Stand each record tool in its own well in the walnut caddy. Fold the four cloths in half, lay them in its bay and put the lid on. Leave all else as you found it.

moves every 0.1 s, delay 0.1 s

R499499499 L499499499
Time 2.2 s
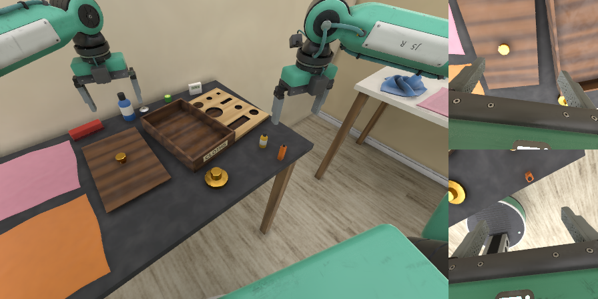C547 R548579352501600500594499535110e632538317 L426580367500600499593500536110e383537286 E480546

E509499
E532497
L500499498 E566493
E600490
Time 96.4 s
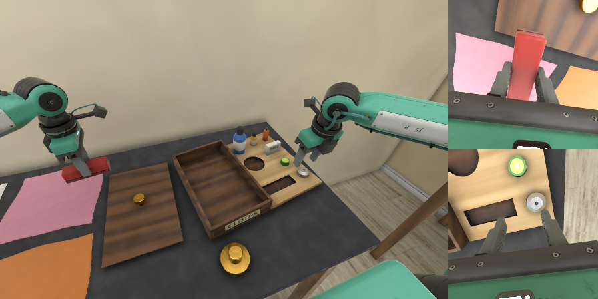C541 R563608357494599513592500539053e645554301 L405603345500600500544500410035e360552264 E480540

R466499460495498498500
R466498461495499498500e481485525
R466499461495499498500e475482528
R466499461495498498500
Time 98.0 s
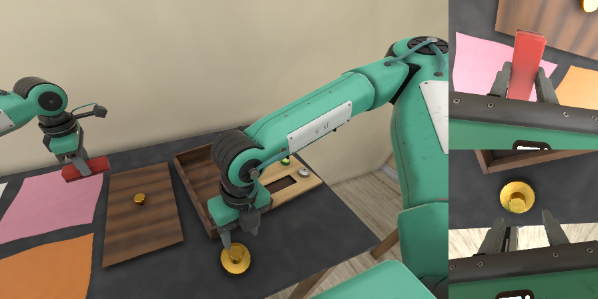C541 R511609299507599488589499546056e589533342 L405602345501600500544500410035e360552264 E480540

R499514498
R500510499
hold
hold
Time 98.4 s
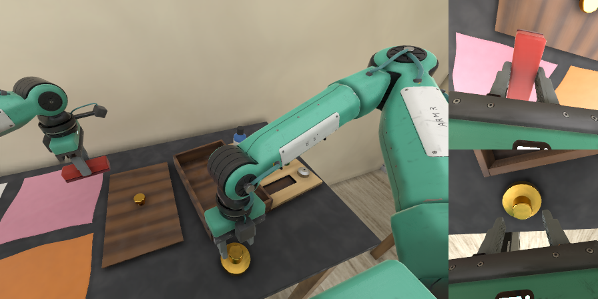C541 R510616298507599487589500546056e586537344 L405602345501600500544500410035e360552264 E480540

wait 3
R501500499
hold
R501500499
hold
hold
R501502499
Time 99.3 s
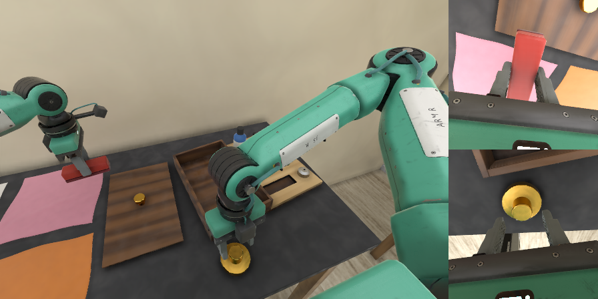C541 R510616298506599487589500546056e586538344 L405602345501600500544500410035e360552264 E480540

R501506499500500500495
R500511499
R500515499
R500516499
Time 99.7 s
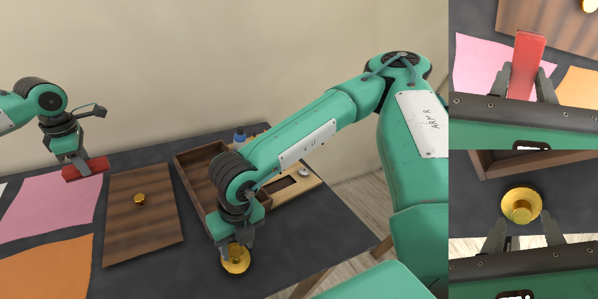C541 R510620298506599487589500547051e586539345 L405602345501600500544500410035e360552264 E480540

R500514498501500500497
R500509499e496503502
R500505499
R500502499
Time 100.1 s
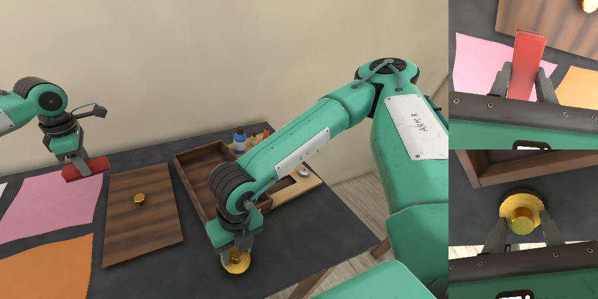C541 R510625297507599488589500547048e584543346 L405603345501600500544500410035e360552264 E480540

hold
hold
hold
R500499499500500500492
hold
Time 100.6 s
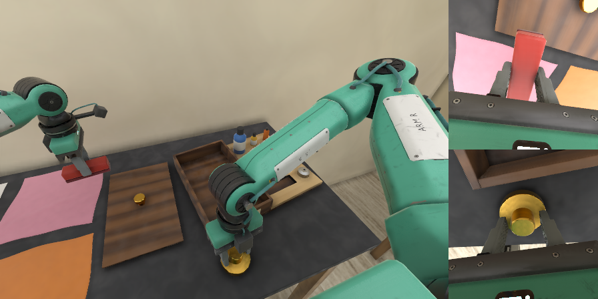C541 R510626297506599488588500547048e583543346 L405603345501600500544500410035e360552264 E480540

R501500500500500500492
R501500500
R501500500500500500492
hold
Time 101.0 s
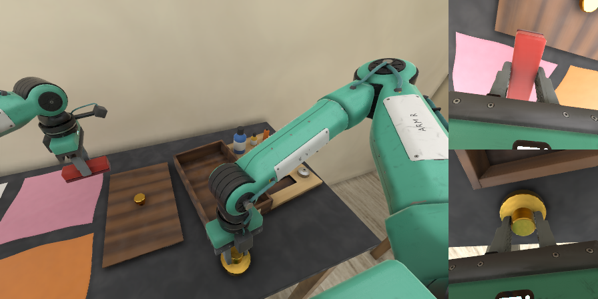C541 R510626297506599488588500547033e584543346 L405603345501600500544500410035e360552264 E480540

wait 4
R501496500
R501490500
R501480500
R501470500
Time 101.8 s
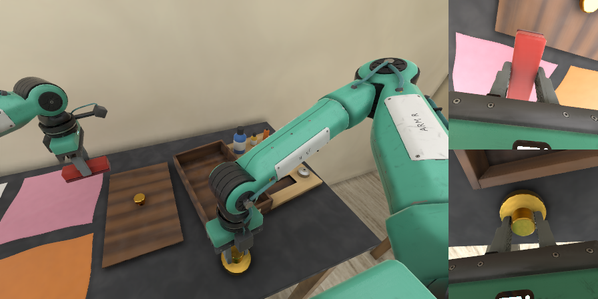C541 R510624297507599488588500547033e584542346 L405603345501600500544500410035e360552264 E480540

R500459501e508476491
R501455503e511474489
R503461512e518482489
R507471523e524493489
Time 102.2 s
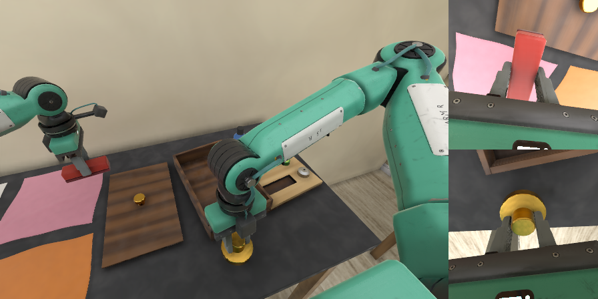C541 R510610298507599488588500547033e588534343 L405602345501600500544500410035e360552264 E480540

R510484535e529503490
R512493543e528508490
R513498547e525510491
R513498548e522509492
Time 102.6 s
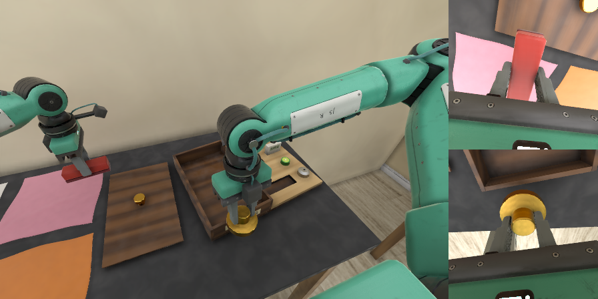C541 R514603312507599487589500547033e599533338 L405603345501600500544500410035e360552264 E480540

R513498547e518507493
R513497547e515506494
R513497548e510507496
R513498548e507506498
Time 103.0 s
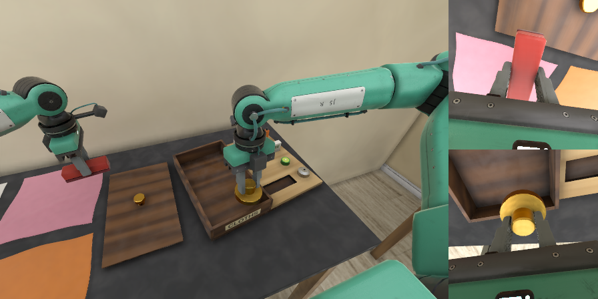C541 R519603332506599487589500546033e608537335 L405602345501600500544500410035e360552264 E480540

R513498548501500500500e504505499
R513497548e501502500
R512497547
R512497547
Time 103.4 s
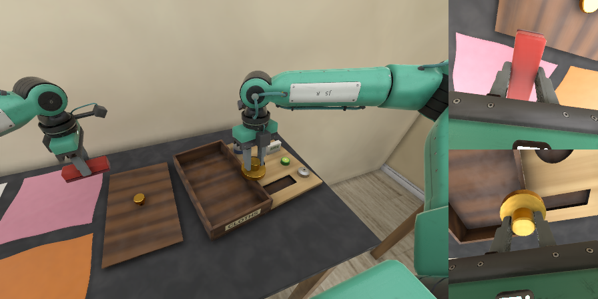C541 R525603352507599487589500546033e610539333 L405602345501600500544500410035e360552264 E480540

R511499543
R510501538
R506507527
R502514517
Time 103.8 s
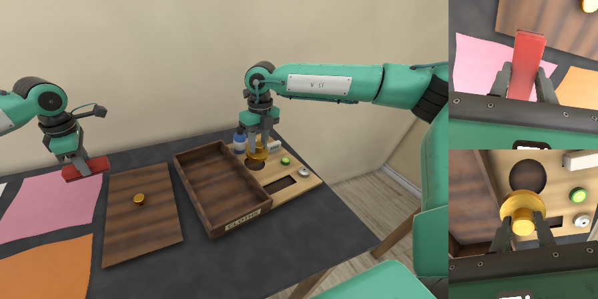C541 R530604370507599487589500546033e609541335 L405602345501600500544500410035e360552264 E480540

R499519508e493505505
R499520503
R499517500
R499512500
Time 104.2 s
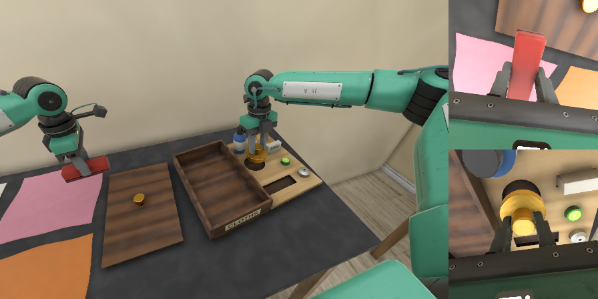C541 R531611375507599487589500546033e607543336 L405602345501600500544500410035e360552264 E480540

R499507500
R499504499
hold
hold
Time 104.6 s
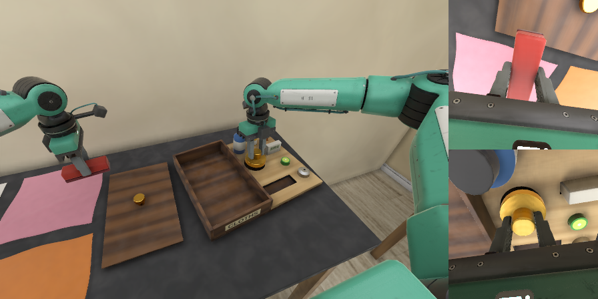C541 R531617375507599487589500547033e607546337 L405602345501600500544500410035e360552264 E480540

R500496499
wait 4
R499496498
hold
hold
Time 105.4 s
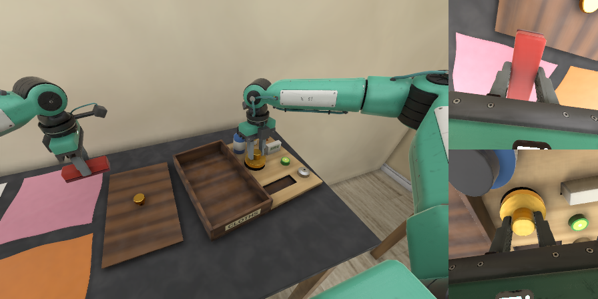C541 R531617375507599487589500546033e607546337 L405602345501600500544500410035e360552264 E480540

hold
R500498499
R500499498
R500500498
R500500498
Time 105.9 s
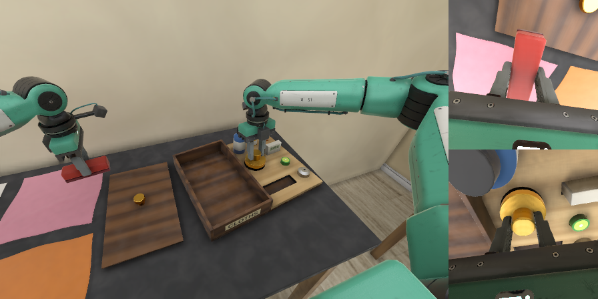C541 R530618375507599487589500547033e607546337 L405602345501600500544500410035e360552264 E480540

R499500499
R499499499
R500498499
R500497498
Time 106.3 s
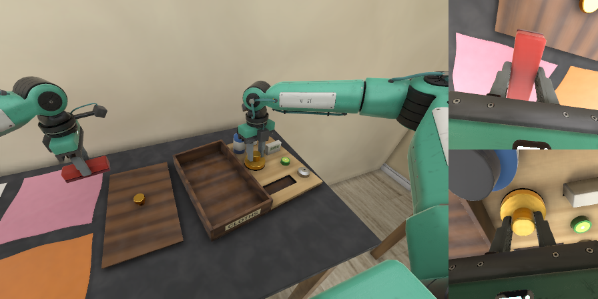C541 R530619375507599487589500547033e606546337 L405602345501600500544500410035e360552264 E480540

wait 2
R500497499
hold
R500498499
R500499499
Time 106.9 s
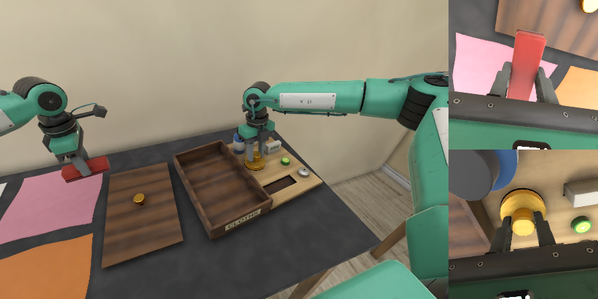C541 R530619375507599487589500547033e607547337 L405602345501600500544500410035e360552264 E480540

R500500499
R499501499
R499501499
R500500499
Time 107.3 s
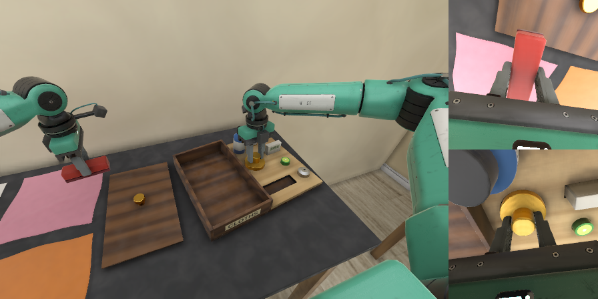C541 R530621375507599487588500547033e606547337 L405602345501600500544500410035e360552264 E480540

R500499499
R500499498
hold
R500498499
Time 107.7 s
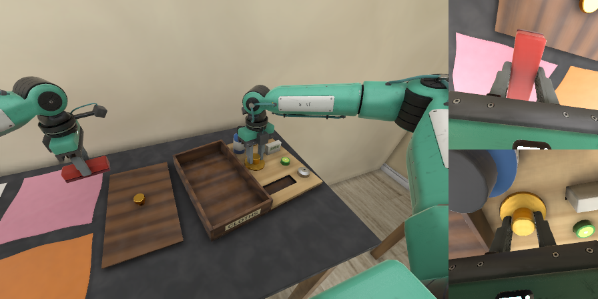C541 R530622375507599487588500547033e606548337 L405602345501600500544500410035e360552264 E480540

hold
hold
hold
R500499498501500500515
hold
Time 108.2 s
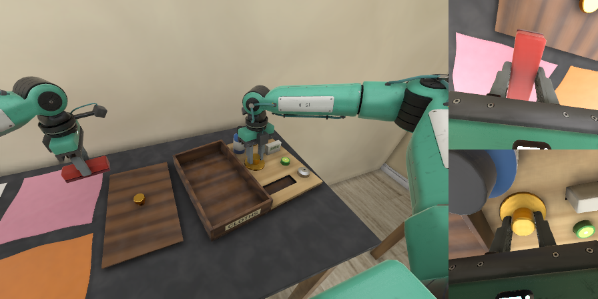C541 R530622375507599487589500547034e606548338 L405602345501600500544500410035e360552264 E480540

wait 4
R500499499
hold
hold
R500495499
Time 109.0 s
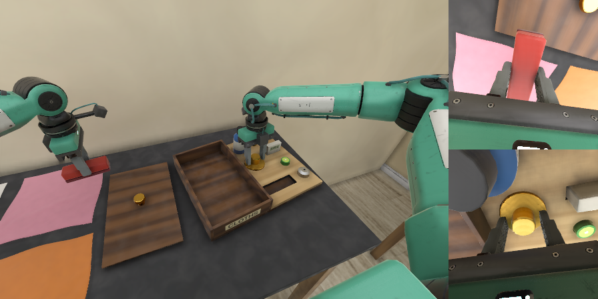C541 R530622375507599488589499547048e606548338 L405602345501600500544500410035e360552264 E480540

R500490498
R501482497
R502475496e501490498
R503467495e503486496
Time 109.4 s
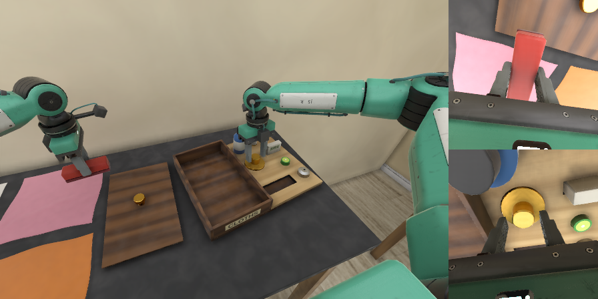C541 R531618374507599488588499547048e607547337 L405602345501600500544500410035e360552264 E480540

R505462493e506486494 L501499499
R512466488500501500500e513489490 L504499498
R520474482501502500503 L509498498
R529483476501503501500 L517498498
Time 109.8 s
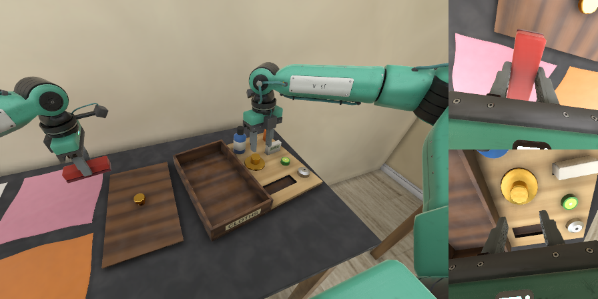C541 R534604371507599489589499546048e611541334 L406602345501600500544500410035e360552264 E480540

R535489472502503501500 L525498498e509498512
R538493470502504501500 L534498497e512495515
R537493470502504500500 L541498496
R537493470501504500500 L545498496
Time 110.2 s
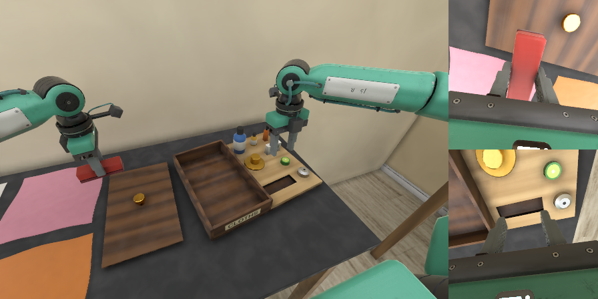C541 R548600360504600491591500541051e626542323 L417602344500600500544500410035e363550268 E480540

R536493470501504501503 L546498496
R536493470502504501500 L547498496500499500500
R537493470502504500500 L547498495e523498523
R537493470502504500500 L547498495e525496523
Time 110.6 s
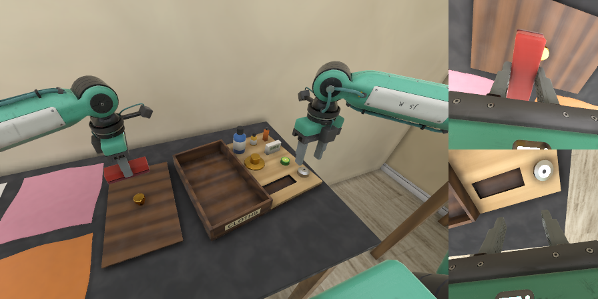C541 R563597348503600494593500536054e641549307 L437602343500600500545500410035e370550277 E480540

R536493471502504500503 L547498496500500499500e526495522
R536493470502504500500 L547498496e527499522
R536493470501504501500 L547498496e529500522
R534493471501504501500 L546499495e532499522
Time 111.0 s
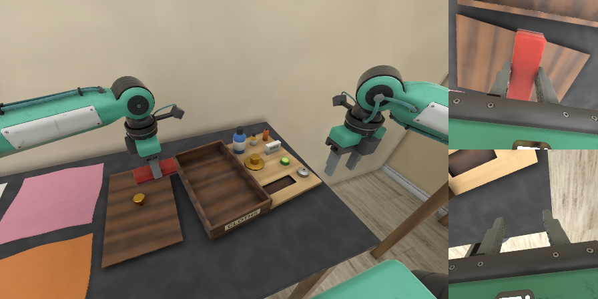C541 R577595337502600497595499531057e651559288 L454601342500600500545500410035e381548286 E480540

R533493473502504500500 L547500495500499500500e533500521
R529494476502503500500 L547500496e535498520
R524495479501503500503e505515468 L547501497
R519495483e504507474 L546501497
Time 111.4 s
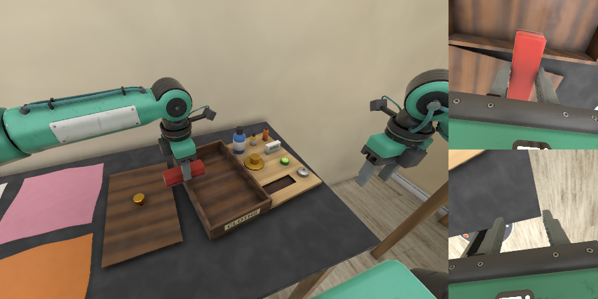C541 R592593325500600500597500525057e656570270 L476602341500600500545500411035e394548295 E480540

R515496487500502500500e503502478 L547502496
R510497491e502497484 L546502496
R506498493501501500500e501496488 L547503496
R503498496 L547503496500499499500
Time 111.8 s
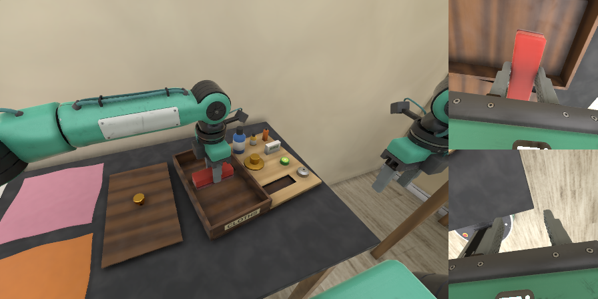C541 R597591321500600500597500523060e657572260 L496603340500600500545500411035e410547302 E480540

L546503497
L546503497
R499499499 L546503496501500500500
L543502496
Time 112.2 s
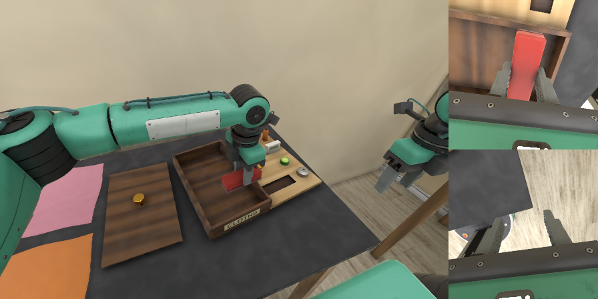C541 R598591320500600501597500522060e657572258 L515605340500600499546499411035e427549306 E480540

L539502496e540500502
L535502497
L531502497500499500500
L526501498
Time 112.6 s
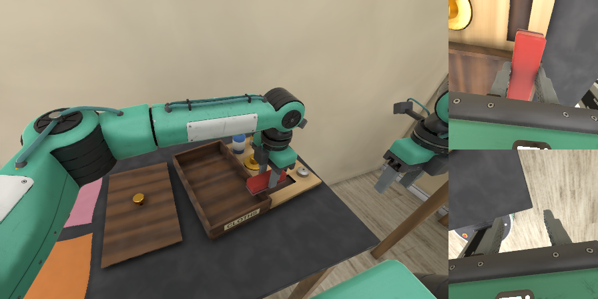C541 R598591320500600501597500523060e657572258 L532606339500600500546500411035e443549307 E480540

L521500498e524500498
L512500498501500499500e515497499
hold
hold
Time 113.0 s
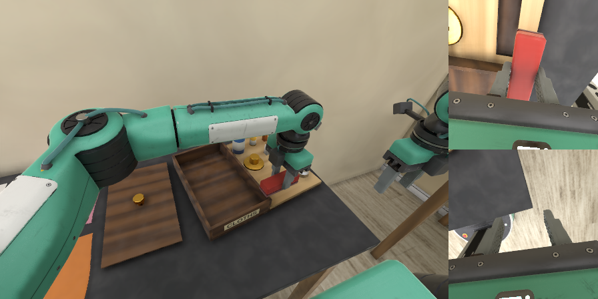C541 R598592320500600501597500523060e657572258 L539607339500600500547500412035e452550306 E480540

hold
L499498499
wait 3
L498499499
L498499498
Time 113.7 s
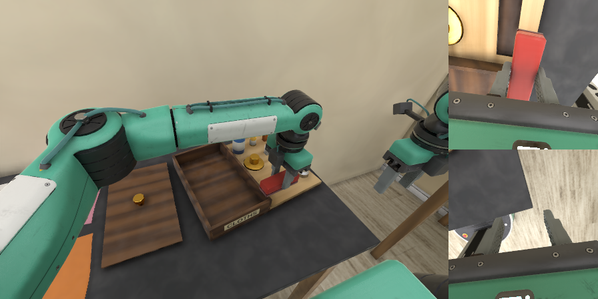C541 R598592320500600501597500522060e657572258 L539607339500600500547500412035e452549306 E480540

L498499498
hold
hold
hold
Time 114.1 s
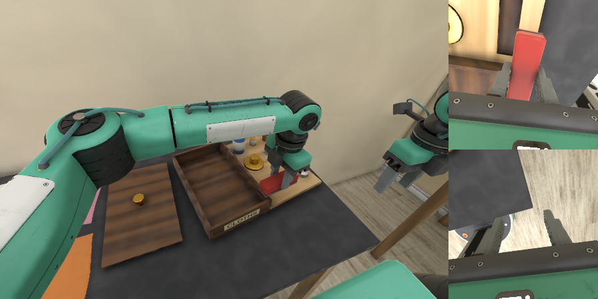C541 R598592320500600501597500523060e657572258 L538607339500600500547500412035e451549306 E480540

L498499499500499500500 B500500499
L495498500 B500500496
L492498501500499500500 B500500493
L490499501500498500500 B500500489
L488499501500497500500 B500500487
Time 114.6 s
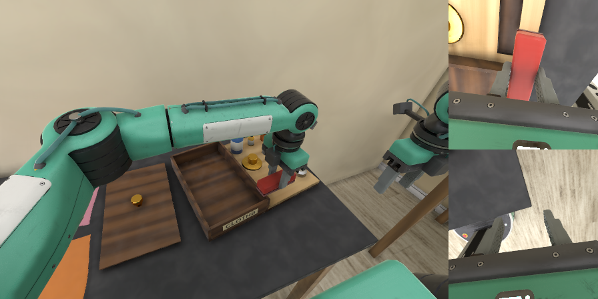C541 R598592320500600501597500523060e657572259 L536607339500600500548500412035e450549306 E480540

L485499502500496500500 B500500484
L483498502500496500500 B500500482
L481499503500496500500 B500500480
L481499503500496500500 B500500479
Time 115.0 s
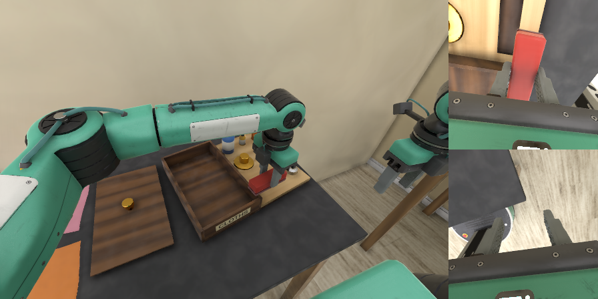C541 R598592320500600501597500523060e657572259 L530607340500600500553500415035e444549306 E480540

L479499502500496500500 B500500477
L479499502500495500500 B500500476
L478499502500495500500e483497499 B500500476
L478499501500495500500 B500500477
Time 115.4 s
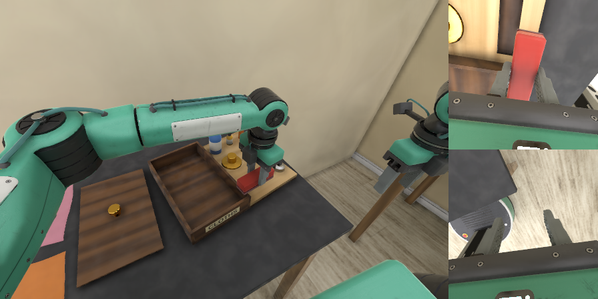C541 R598592320500600501597500523060e657572260 L522607342500600500559500419035e436550306 E480540

L479498500500496500500 B500500477
L480498501500496500500 B500500478
L481499500500496500500 B500500480
L483499500500496500500 B500500482
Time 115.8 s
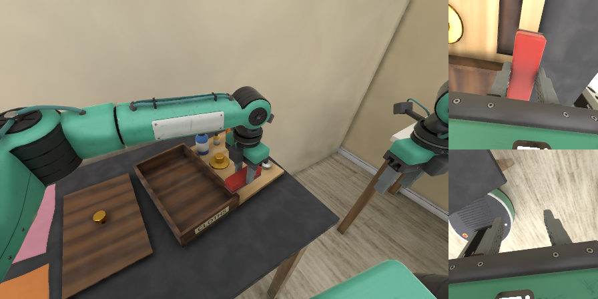C541 R598592320500600501597500523060e657572259 L513607343500600500563500423035e428549305 E480540

L485499500500497500500 B500500484
L488499499500498501500 B500500487
L490499499500498501500 B500500489
L493498499500498500500 B500500492
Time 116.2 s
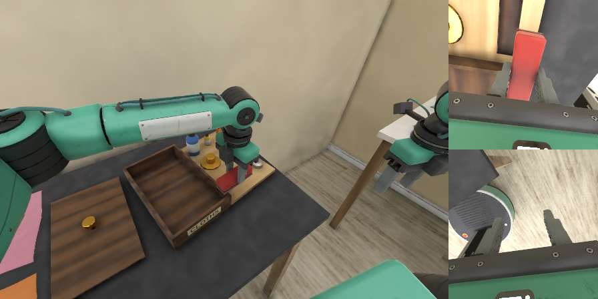C541 R598592320500600501597500523060e657572259 L508607343500600500567500425035e423549305 E480540

L496498499
hold
hold
L499499499
hold
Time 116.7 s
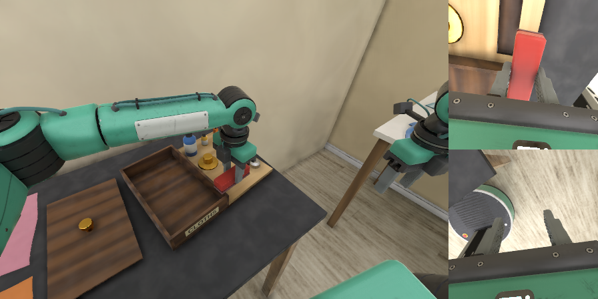C541 R598592320500600501597500523060e657572258 L506607343500600500568500426035e422549305 E480540

hold
L500499502
L501500506
L502500512
L503501517
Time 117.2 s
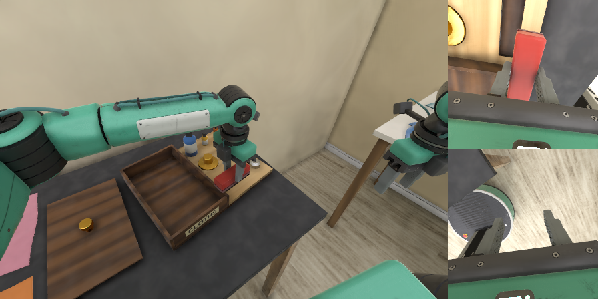C541 R598592320500600501597500523060e658572258 L507607344500600500568500426035e423549305 E480540

L504501521
L504502523
L504506519
L502510514
